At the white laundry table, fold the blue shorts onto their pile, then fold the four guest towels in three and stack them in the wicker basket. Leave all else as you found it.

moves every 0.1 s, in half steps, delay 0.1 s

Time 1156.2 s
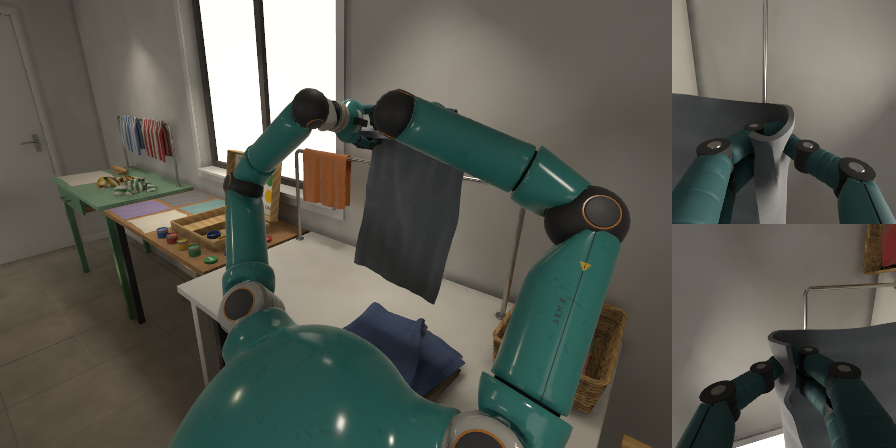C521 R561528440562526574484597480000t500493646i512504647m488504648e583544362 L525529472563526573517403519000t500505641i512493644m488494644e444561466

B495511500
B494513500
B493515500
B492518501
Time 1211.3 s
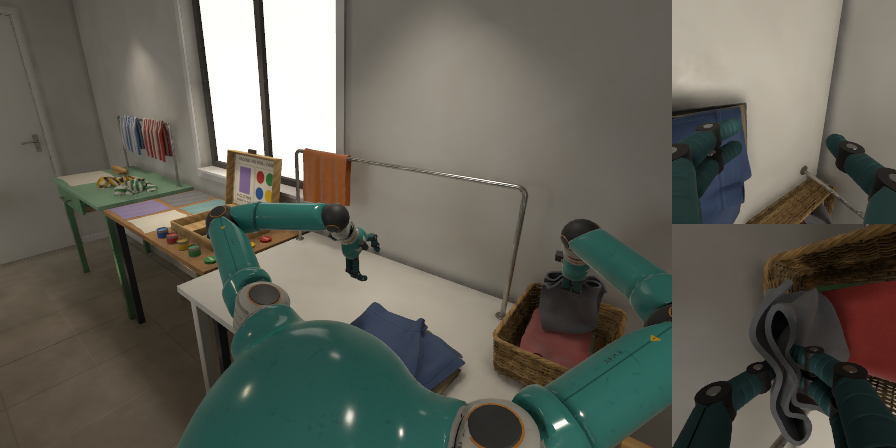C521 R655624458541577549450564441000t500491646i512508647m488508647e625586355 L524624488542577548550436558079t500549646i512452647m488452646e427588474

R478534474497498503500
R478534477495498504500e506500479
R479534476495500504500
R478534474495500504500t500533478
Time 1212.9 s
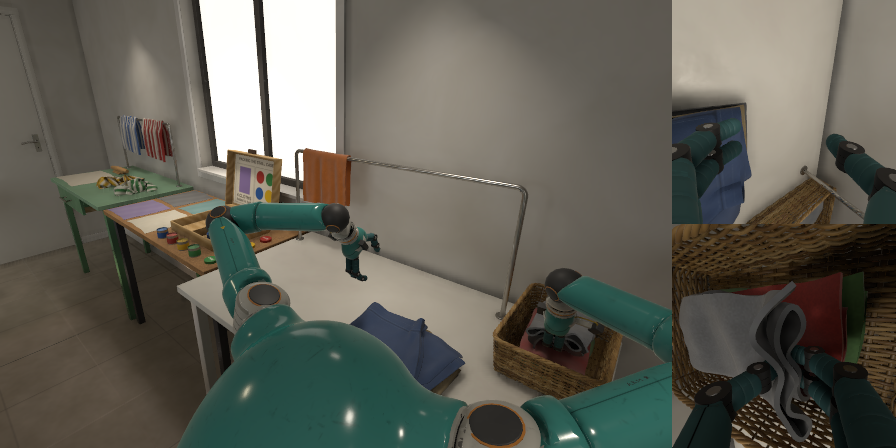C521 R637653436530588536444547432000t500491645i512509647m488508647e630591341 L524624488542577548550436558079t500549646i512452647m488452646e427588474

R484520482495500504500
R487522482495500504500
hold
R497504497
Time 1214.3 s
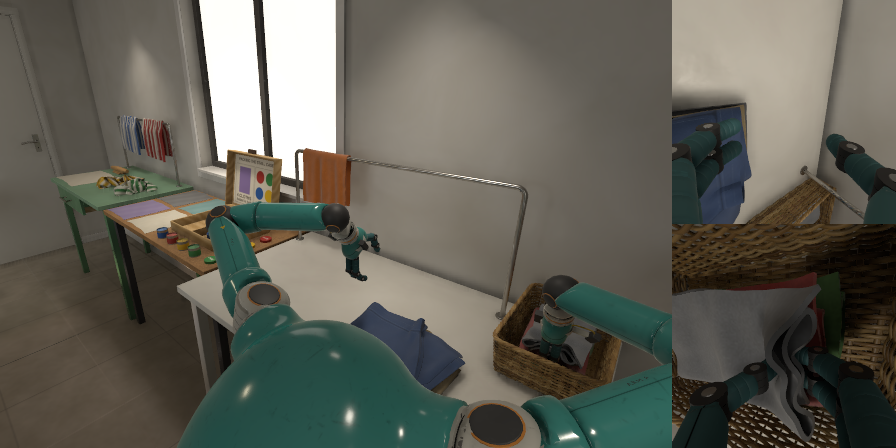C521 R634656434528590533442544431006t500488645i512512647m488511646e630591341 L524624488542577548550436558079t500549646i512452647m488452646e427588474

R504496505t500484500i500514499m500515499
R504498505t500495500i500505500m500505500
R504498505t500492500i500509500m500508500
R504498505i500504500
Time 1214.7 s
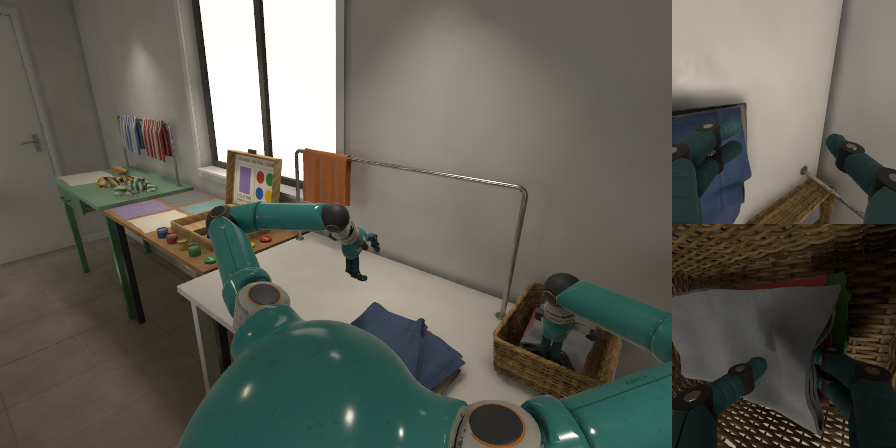C521 R635656434528590533442544431030t500475645i512523646m488523646e630591342 L524624488542577548550436558079t500549646i512452647m488452646e427588474

R504496505t500494500i500507500m500507500
R504496505i500504500m500504500
R504498505t500494500i500507500m500507500
R504498505
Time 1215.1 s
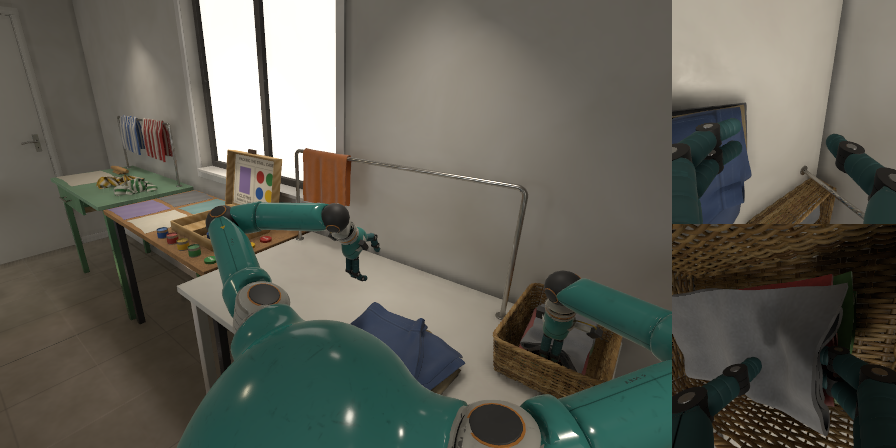C521 R636655435528590533442544431042t500470645i512529646m488529646e630591342 L524624488542577548550436558079t500549646i512452647m488452646e427588474

R503498503
hold
hold
hold
R499502498497500503500
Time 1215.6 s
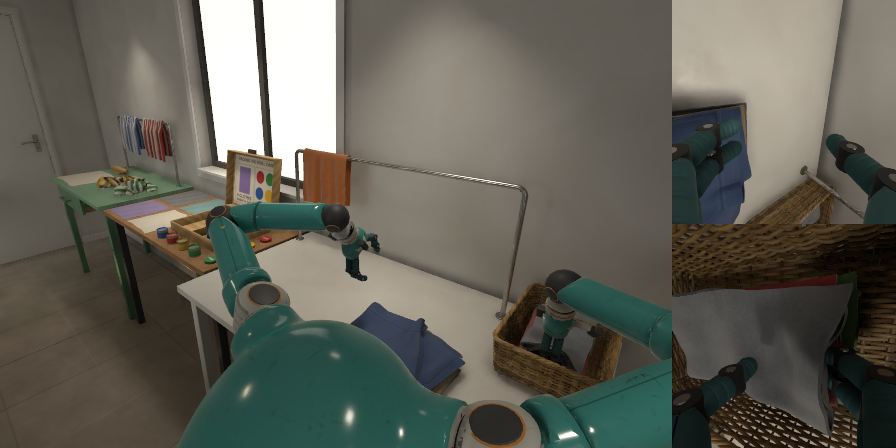C521 R637655436528590533442544431050t500466645i512533646m488533646e630591343 L524624488542577548550436558079t500549646i512452647m488452646e427588474

R497502497495500504500
R496502495495500504500
R496502495494500505500
R496500495494500505500
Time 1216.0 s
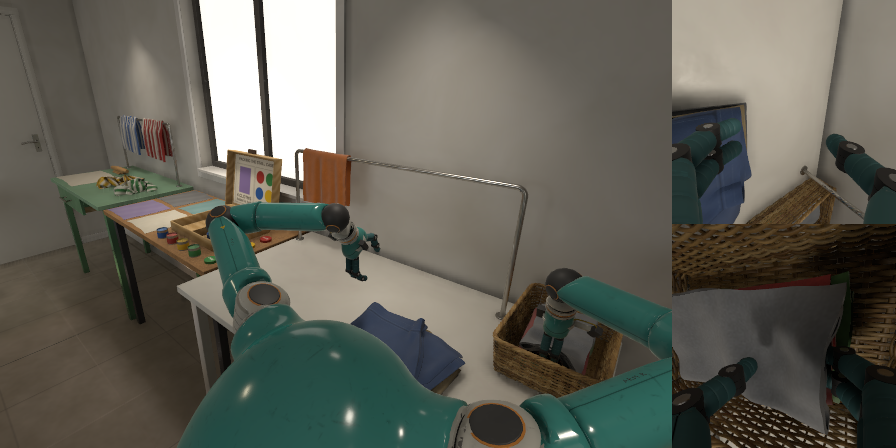C521 R636655435526592530441540430050t500466645i512533646m488533646e630591343 L524624488542577548550436558079t500549646i512452647m488452646e427588474

R496500495494500505500
R496500495494500505500
R495500494492500507500
R495500494492500507500
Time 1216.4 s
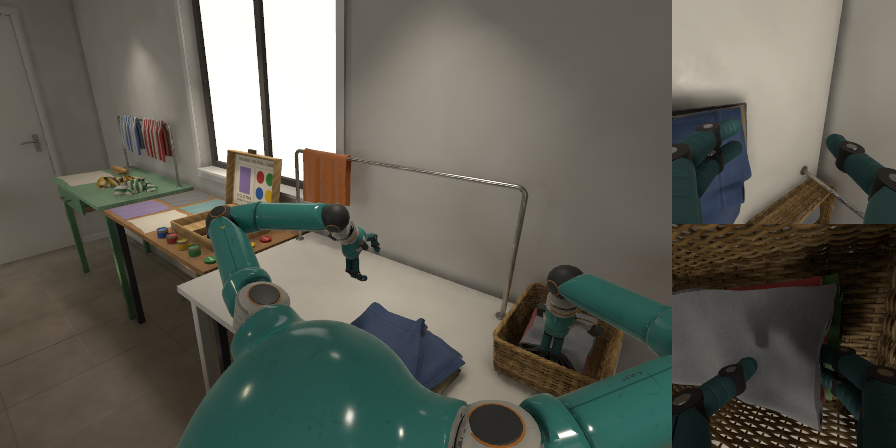C521 R635655434522594526440534428050t500466645i512533646m488533646e629591344 L524624488542577548550436558079t500549646i512452647m488452646e427588474

R495500494492500507500
R495500494494500505500
R495500494494500505500
R495500494492500507500
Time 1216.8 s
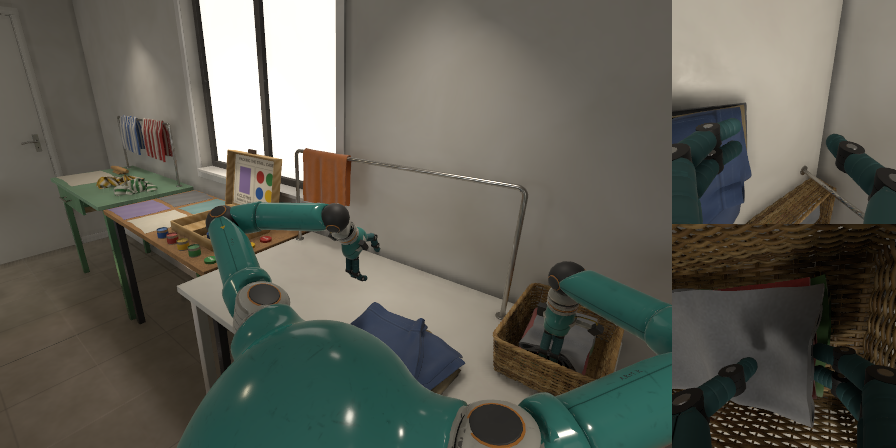C521 R634655433518596521438527426050t500466645i512533646m488533646e629591346 L524624488542577548550436558079t500549646i512452647m488452646e427588474

R495498494492500507500
R495496494492500507500
R495496494494500505500
R495488494495500504500
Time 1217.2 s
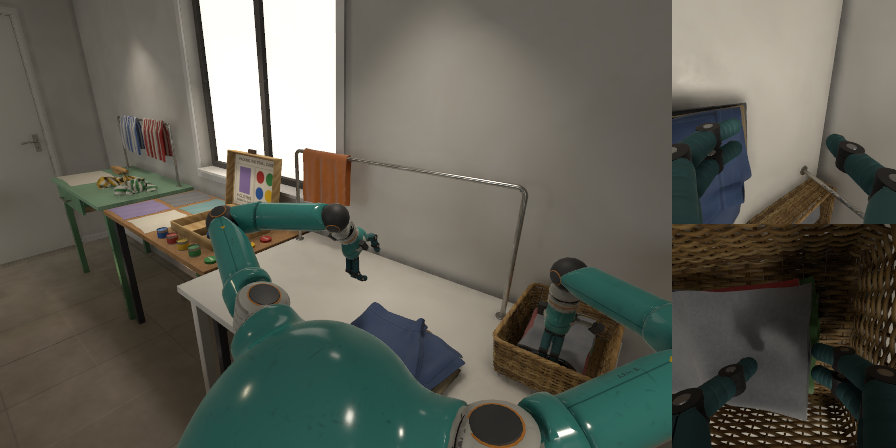C521 R632655431513598515437520425050t500466645i512533646m488533646e629591347 L524624488542577548550436558079t500549646i512452647m488452646e427588474

R496480493495500504500
R495474494
R496470495497500503500
R496472495e496484501
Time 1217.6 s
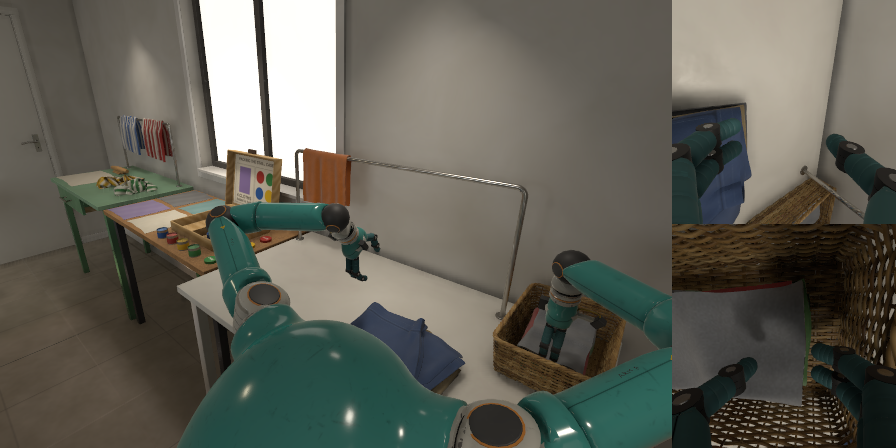C521 R631650430511599513437517424050t500466645i512533646m488533646e628590347 L524624488542577548550436558079t500549646i512452647m488452646e427588474

R497474497e496484498
R499474498e496486498
R499476498
R499476498
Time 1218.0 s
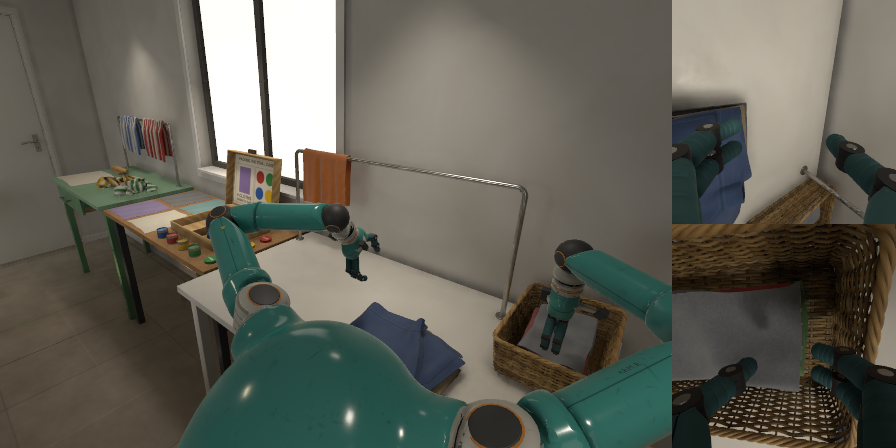C521 R631644429510599512437516424050t500466645i512533646m488533646e627587347 L524625488542577548550436558079t500549646i512452647m488452646e427588474

R499476498
R499476498
R499476498
R500478500
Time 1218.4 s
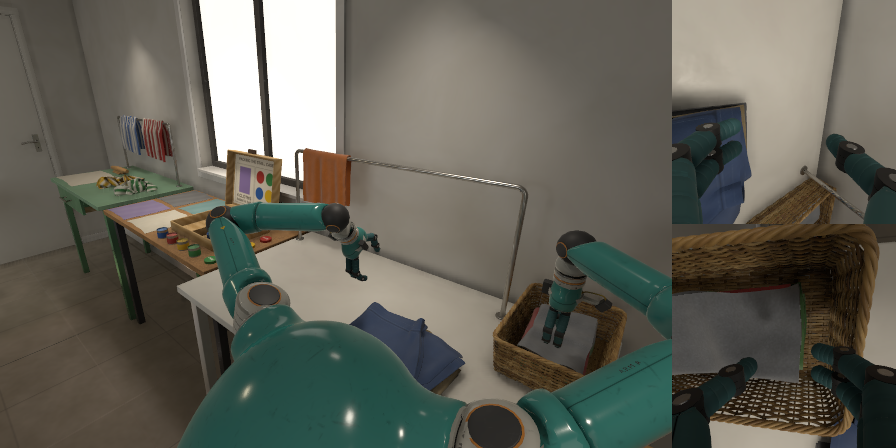C521 R630639429510599512437516424050t500466645i512533646m488533646e627585347 L524624488542577548550436558079t500549646i512452647m488452646e427588474

R500480500
R500488500
hold
hold
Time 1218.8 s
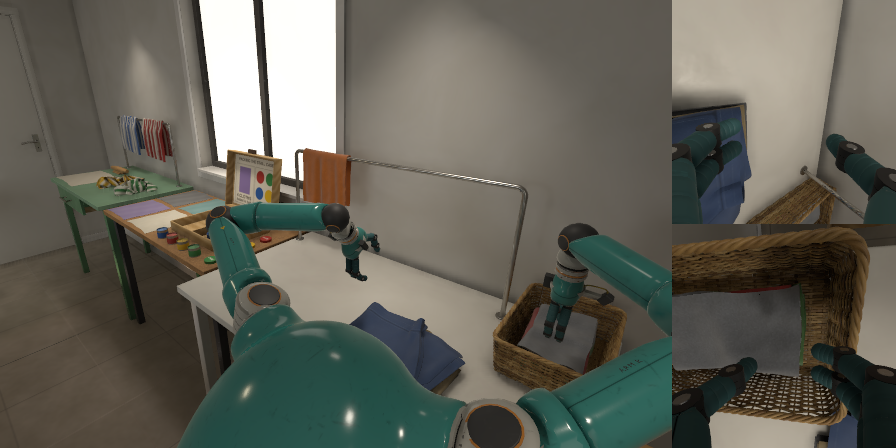C521 R630635429510599512437516424050t500466645i512533646m488533646e626583347 L524624488542577548550436558079t500549646i512452647m488452646e427588474

R497490500505500496500t500498500i500501500m500501500 L510498497502500499500t500501500i500499500m500499500
R493480501508500493500t500497500i500503500m500503500 L522496495505500496500
R490474503511500491500 L527494495506500495500
R488474505512500490500t500496500i500504500m500504500 L530494495506500495500t500502500i500498500m500498500
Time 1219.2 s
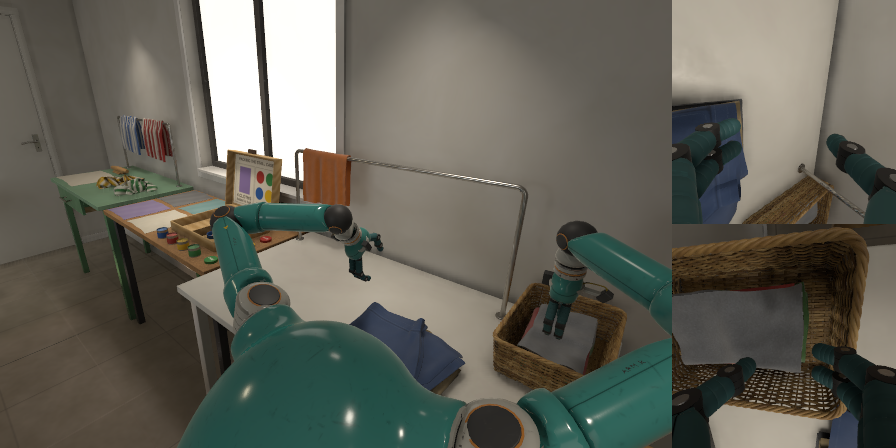C521 R630633429513598516437521425053t500464645i512534646m488534646e626583345 L527624488544575550549434557081t500549646i512452647m488452646e429588475

R485472505514500488500 L533492493506498495500
R484470506514500488500t500496500i500504500m500504500 L539492490506498495500t500502500i500498500m500498500
R482470507515500487500t500497500e495480485 L542492490508500493500
R482474510517500486500t500496500i500504500m500504500 L543492492509500492500t500502500i500498500m500498500
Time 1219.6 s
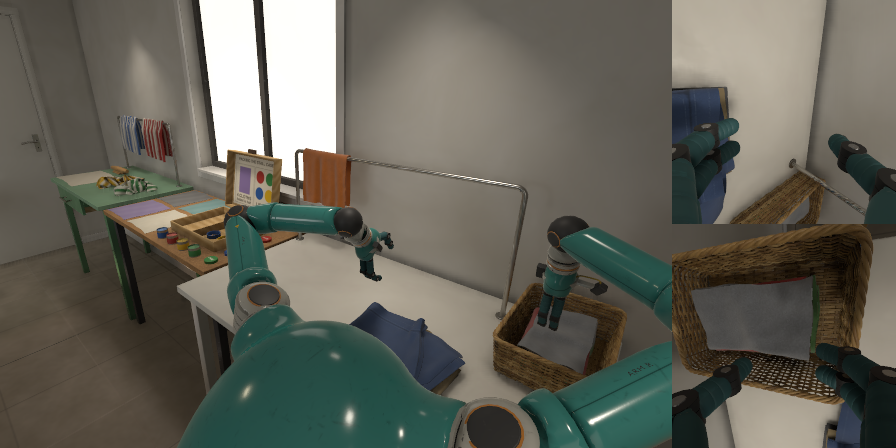C521 R627626430522594526440534428060t500461645i512538646m488538646e626580342 L535622486546571553546429554084t500551646i512450647m488450647e437589479

R481476511519500486500t500496500i500504500m500504500 L543492492510500494500t500501500
R479480513521500485500t500496500i500504500m500504500 L545492491509500495500t500502500i500498500m500498500
R479482515521500482500t500495500i500505500m500505500 L546490489509500492500
R476482518523500480500 L546490489509500492500t500502500i500498500m500498500
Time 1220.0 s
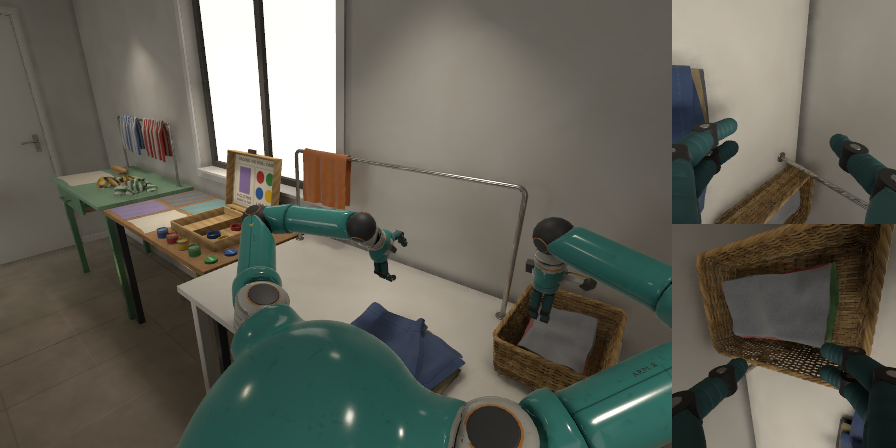C521 R622621433533586539445551434068t500457645i512542646m488542646e626577339 L545620484550565558542424549087t500553646i512449647m488449647e448590482

R474484519523500480500t500495500i500505500m500505500 L546492489509498492500
R474486519521500482500 L546492489509498492500t500502500i500498500m500498500
R476488521521500482500t500495500i500505500m500505500 L545492491509500492500
R474488522520500483500t500497500 L542492490508500493500i500498500m500498500
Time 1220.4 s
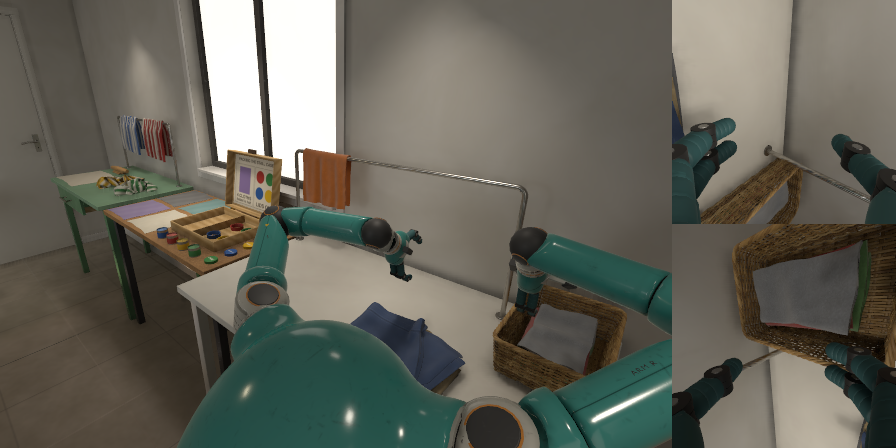C521 R617617438545572553454569444078t500452645i512547646m488547646e625577340 L555618482553558562537418544090t500554646i512447647m488447647e460591484

R474492522519500486500t500495500i500505500m500505500 L540492492508500493500
R474494522519500486500t500498500i500503500m500503500 L539492493508500493500t500501500e540498497
R477496520518500484500t500496500i500504500m500504500 L535494491508500493500e537494494
R477496520517500486500t500498500e492498528 L532494494506500495500t500502500i500499500m500499500e533498493
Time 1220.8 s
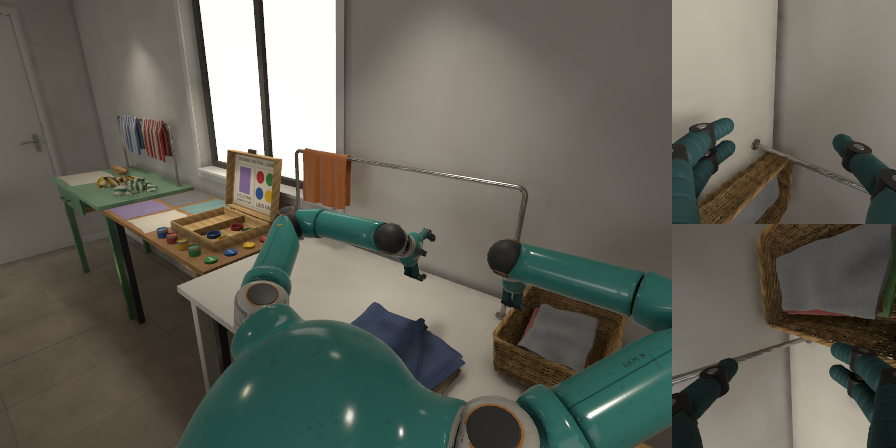C521 R612615443553558562463582456086t500448645i512551647m488551646e624577345 L564616480555551566533414539093t500555646i512446647m488446647e469592483

R482500518514500488500t500496500i500504500m500504500 L527496495506500498500
R485498516511500491500 L522492495505500496500
R491502508506500495500 L515498495503500497500
R497500503
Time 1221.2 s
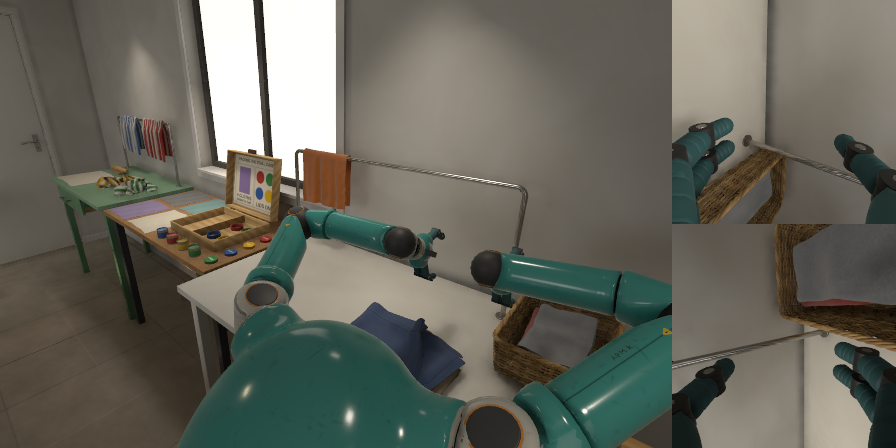C521 R608615447557547567470588464094t500444645i512555647m488555646e623577350 L570615479557547567531412536095t500557646i512445647m488445647e476591483

hold
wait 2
B500501500
R500500500 B500503500
B499505500
